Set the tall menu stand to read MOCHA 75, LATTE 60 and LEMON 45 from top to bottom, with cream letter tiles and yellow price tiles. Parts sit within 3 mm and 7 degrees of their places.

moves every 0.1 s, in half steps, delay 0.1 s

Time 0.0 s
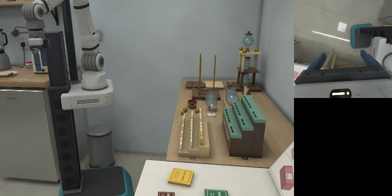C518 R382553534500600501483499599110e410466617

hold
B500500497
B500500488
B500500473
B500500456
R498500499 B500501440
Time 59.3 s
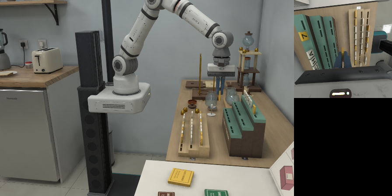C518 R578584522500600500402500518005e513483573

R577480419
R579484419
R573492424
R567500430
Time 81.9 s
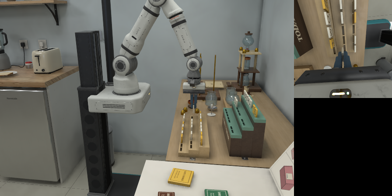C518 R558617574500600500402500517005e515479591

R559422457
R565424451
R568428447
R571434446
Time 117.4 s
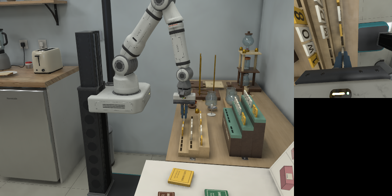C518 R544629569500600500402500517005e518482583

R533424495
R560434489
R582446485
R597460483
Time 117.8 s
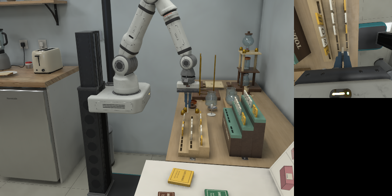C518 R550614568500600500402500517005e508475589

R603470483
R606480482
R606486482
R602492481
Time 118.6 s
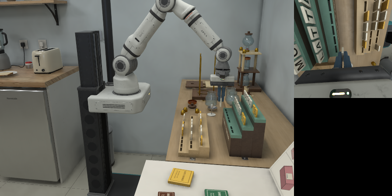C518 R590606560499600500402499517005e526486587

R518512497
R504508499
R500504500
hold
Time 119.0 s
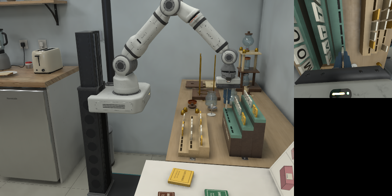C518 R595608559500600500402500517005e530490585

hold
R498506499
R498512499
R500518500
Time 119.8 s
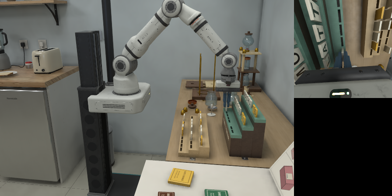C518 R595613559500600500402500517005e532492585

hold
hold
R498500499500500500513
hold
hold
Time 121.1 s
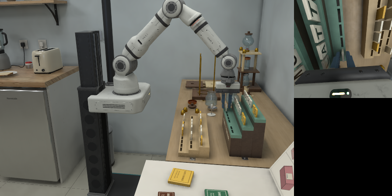C518 R595614559500600500402500517018e532493584

R499470502
R493448502
R484436506
R454444515
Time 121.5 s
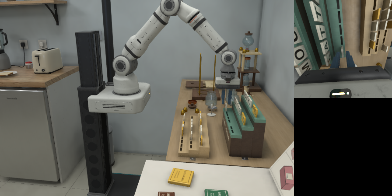C518 R595607560500600500402500517018e529490585

R423464527
R399490536
R394510539
R394530539
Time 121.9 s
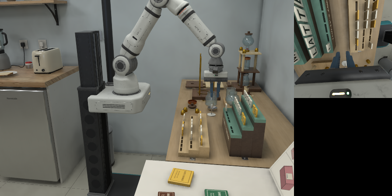C518 R579602565500600500402500517018e518480590

R395542537
R400554535
R407564532
R420576528
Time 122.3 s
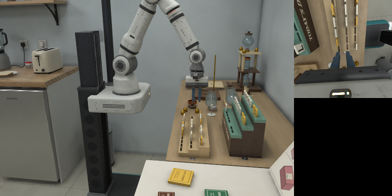C518 R558611573500600500402500517018e510475593

R434584524
R456584516
R477576508
R493556502
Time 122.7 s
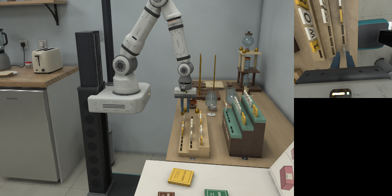C518 R546627577500600500402500517018e517480589

R498534501
R500514500
hold
hold
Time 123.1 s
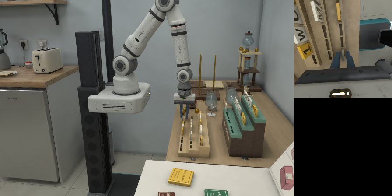C518 R545634577500600500402500517018e524485586

hold
R500500500500500500482
hold
hold
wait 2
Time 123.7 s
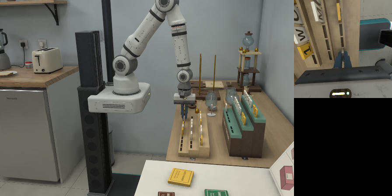C518 R545634577500600500402500517006e524485586

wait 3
R500486500
R500468500
R500442500
R502422499
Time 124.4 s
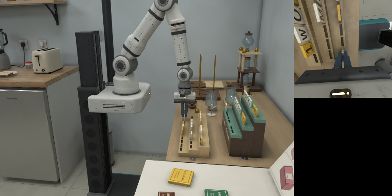C518 R545631577500600500402500517005e522483587

R520412489
R540412477
R565422463
R582432456
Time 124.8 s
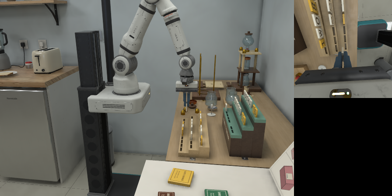C518 R549615575500600500401500517005e508475593

R592444451
R595452449
R596460445
R598468446
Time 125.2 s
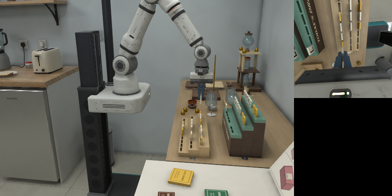C518 R567602566500600500402500517005e510476591

R598478446
R593488449
R575504460
R552520472
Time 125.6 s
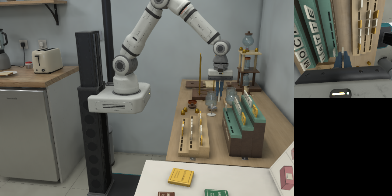C518 R587597555499600500402499517005e520483586

R527540485
R510552495
R500548500
R500532500
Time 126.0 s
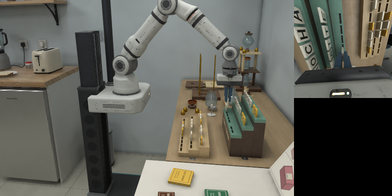C518 R594604551500600500402500517005e527489582

R500516500
hold
hold
hold
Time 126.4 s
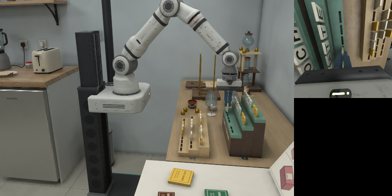C518 R594609551500600500402500517005e529491581

hold
R498506499
R498512499
R498518499
R500520500
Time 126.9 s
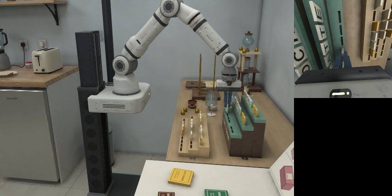C518 R594610550500600500402500517005e529492581

R500520500
R500518500
R500512500
hold
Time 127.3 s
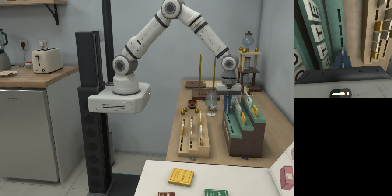C518 R594614550500600500402500517005e531493580

hold
R500500500500500500513
hold
hold
hold
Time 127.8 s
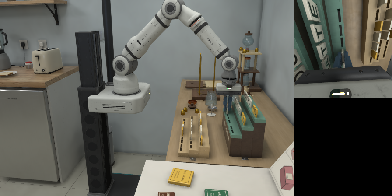C518 R594614550500600500402500517013e531494580

hold
hold
R500500500
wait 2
R500486500
R500470500
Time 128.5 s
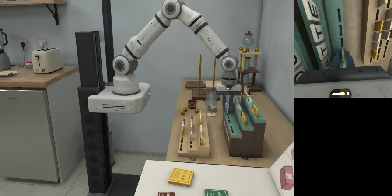C518 R594614550500600500402500517018e531494580

R494452500
R481446501
R451454498
R420472497
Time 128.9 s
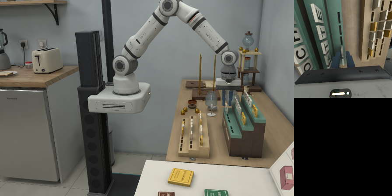C518 R592606550500600500402500517018e527489581

R395494495
R387514495
R387534495
R393548495
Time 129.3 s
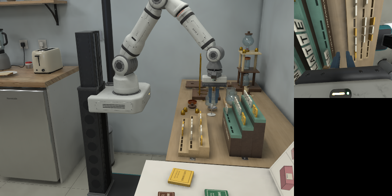C518 R573604550500600500402500517018e515481583

R407568497
R425582498
R452584498
R477576499
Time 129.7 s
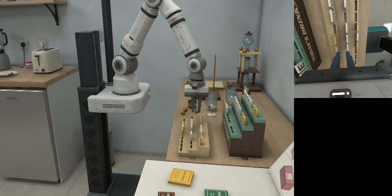C518 R554617549500600500402500517018e512481578

R494556500
R498536499
R500514500
hold
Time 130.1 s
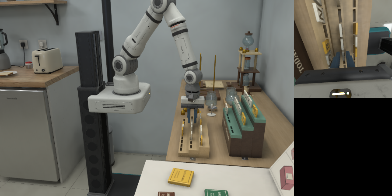C518 R551629549500600500401500517018e519487573

hold
hold
R500500500500500500482
hold
hold
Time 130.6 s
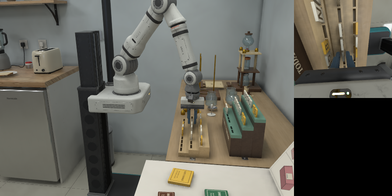C518 R551630549500600500401500517018e519487572

hold
hold
hold
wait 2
R500488500
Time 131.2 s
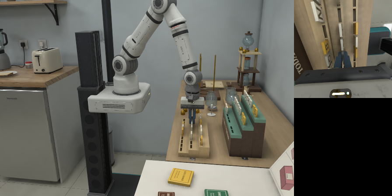C518 R551630549500600500402500517005e519487572

R500474500
R500448500
R502430499
R513420498
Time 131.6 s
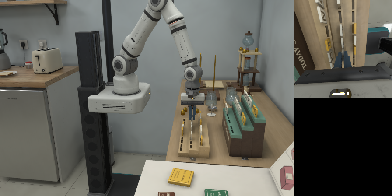C518 R551623549500600500402500517005e516484575

R531422495
R560434489
R584450486
R599468482
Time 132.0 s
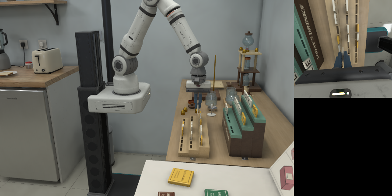C518 R559608548500600500402500517005e510478581

R605482484
R603492483
R597500483
R582510485
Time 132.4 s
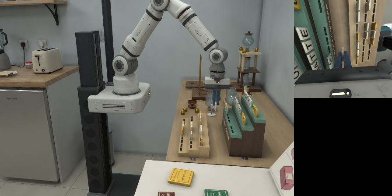C518 R580604544499600500402499517005e519484580

R564516488
R540518493
R518516497
hold
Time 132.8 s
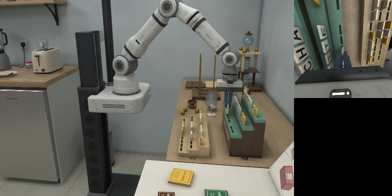C518 R592608542500600500402500517005e528492577

R500502500
R500500500
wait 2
R500506500
R500512500
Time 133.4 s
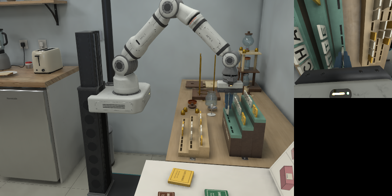C518 R592608542500600500402500517005e528492577

R500518500
R500520500
R498520499
R498518499
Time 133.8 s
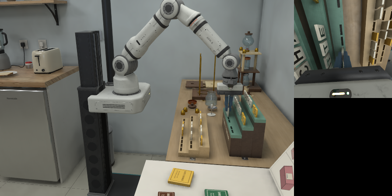C518 R592612542500600500402500517005e530494576

R500512500
hold
hold
R499502502500500500513
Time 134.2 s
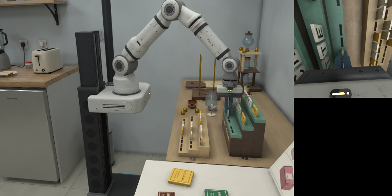C518 R592614542500600500402500517005e531495575

hold
hold
R500500500
hold
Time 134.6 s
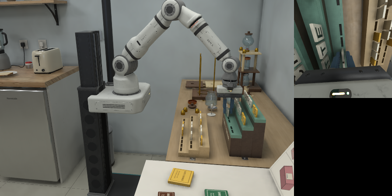C518 R592615542500600500402500517018e531495575

hold
hold
hold
R500486500
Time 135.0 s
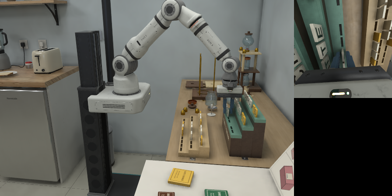C518 R592614542500600500402500517018e531495575

R498470499
R494452500
R485446502
R456458508
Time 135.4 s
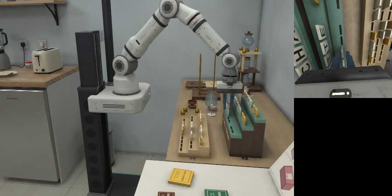C518 R591608542500600500402500517018e528492577

R425480513
R403508517
R399532517
R406556515
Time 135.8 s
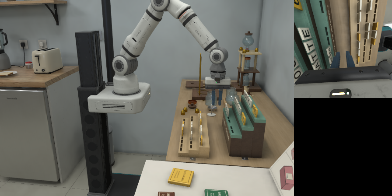C518 R576605545500600500402500517018e519484579

R419572513
R447576509
R474572505
R491552502
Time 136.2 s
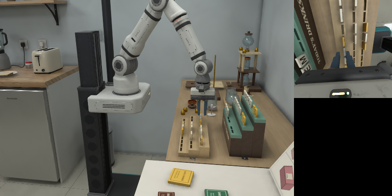C518 R562620547500600500402500517018e517484577

R496534501
R498514499
R500504500
hold
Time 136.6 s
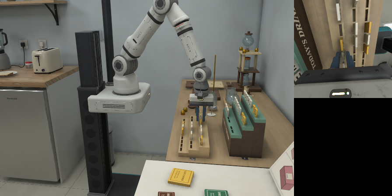C518 R561626547500600500402500517018e521488574

hold
R500500500500500500482
hold
hold
hold
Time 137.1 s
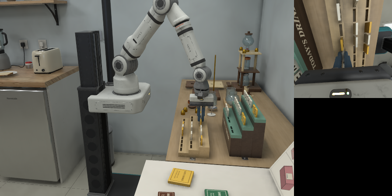C518 R561626547500600500402500517006e521488574

hold
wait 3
R500488500
R500474500
R500448500
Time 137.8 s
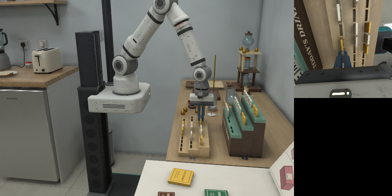C518 R561624547500600500402500517005e521488574

R504426499
R517408493
R532404485
R552414474
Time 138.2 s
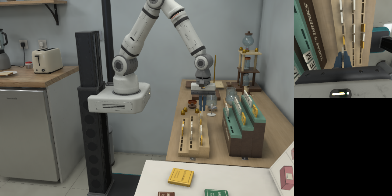C518 R563609546500600500402500517005e514481579

R569430466
R584452458
R590474456
R584508458
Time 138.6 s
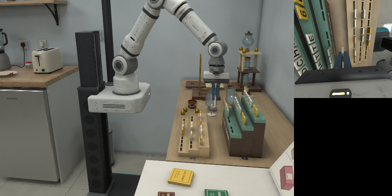C518 R578596539500600500402500517005e514481580

R571534467
R544552480
R522556490
R505546497
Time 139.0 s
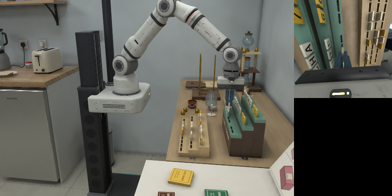C518 R590603533499600500402499517005e525491574

R500530500
hold
R498504499
hold
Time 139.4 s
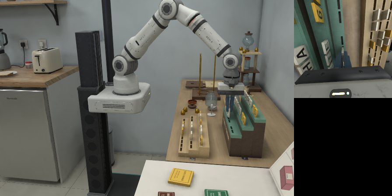C518 R591608533500600500402500517005e528494572

hold
R500504500
R499512502
R499518502
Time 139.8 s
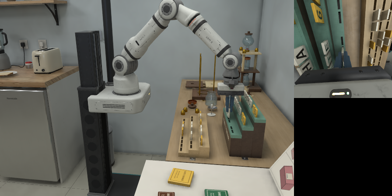C518 R591609533500600500402500517005e528494572

R500520500
R500520500
R500518500
R500512500
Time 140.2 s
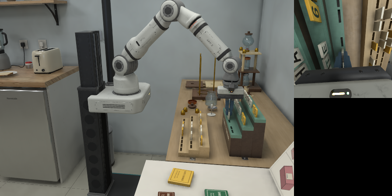C518 R591613533500600500402500517005e529496571

hold
hold
R500502500500502500513
hold
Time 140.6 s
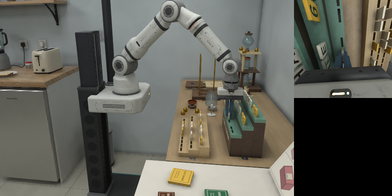C518 R591614533500600500402500517005e530497571

R500502500500500500500
hold
hold
hold
